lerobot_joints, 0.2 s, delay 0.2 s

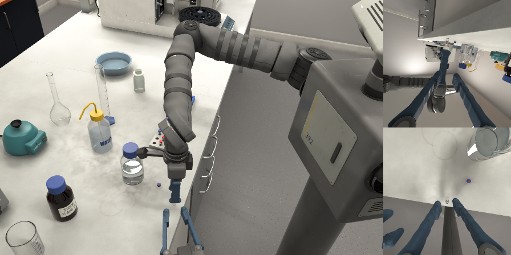R joints 99 31 -110 112 116 -86 112, 454 -95 58, 0 0 -100, -11 -99 0, 30. L joints 34 44 -54 99 -50 54 -107, 471 17 108, 0 -100 0, 100 0 0, 30. Camera 564 518 860, -18 -73 -66, -98 19 5
{"right_j1.pos": 98.7, "right_j2.pos": 30.6, "right_j3.pos": -110.1, "right_j4.pos": 112.2, "right_j5.pos": 116.1, "right_j6.pos": -86.4, "right_j7.pos": 111.7, "right_grip.pos": 24, "left_j1.pos": 33.9, "left_j2.pos": 43.7, "left_j3.pos": -54.1, "left_j4.pos": 99.1, "left_j5.pos": -50.3, "left_j6.pos": 54.2, "left_j7.pos": -107.3, "left_grip.pos": 24}

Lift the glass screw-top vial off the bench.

{"right_j1.pos": 96.9, "right_j2.pos": 30.3, "right_j3.pos": -110.6, "right_j4.pos": 111.7, "right_j5.pos": 113.8, "right_j6.pos": -85.3, "right_j7.pos": 111.5, "right_grip.pos": 24, "left_j1.pos": 33.9, "left_j2.pos": 43.7, "left_j3.pos": -54.1, "left_j4.pos": 99.1, "left_j5.pos": -50.3, "left_j6.pos": 54.2, "left_j7.pos": -107.3, "left_grip.pos": 24}
